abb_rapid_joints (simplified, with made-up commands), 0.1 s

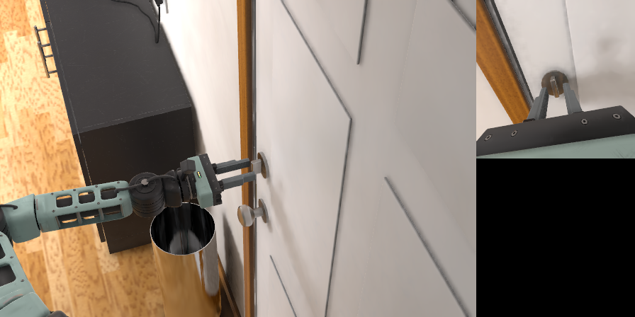R joints -66 102 -84 115 17 -5 -93, 809 -194 1099, 70 -71 0, -71 -70 0, 30. Torso joints 777. Camera -153 -697 2373, 58 32 -75, 46 -89 -2
MoveAbsJ [-65.5,102.4,-83.6,115.4,17.1,-5.3,-93.2], v10, fine, tool0;
g_MoveTo 29.6;
Set_torso [776.8];

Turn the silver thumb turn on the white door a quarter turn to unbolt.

MoveAbsJ [-63.0,102.1,-83.7,113.7,20.7,-6.4,-97.1], v150, fine, tool0;
